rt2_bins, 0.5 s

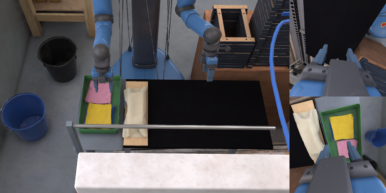R 467 -201 173, 22 -2 -98, -1 -100 1, 58. L 383 306 185, 28 4 -96, -95 -13 -28, 64. Base. Camera 1361 -18 1542, -53 1 -85, 0 100 1

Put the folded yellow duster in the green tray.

0 104 124 156 130 111 128 64 128 128 128 128 128 128 82 128 128 128
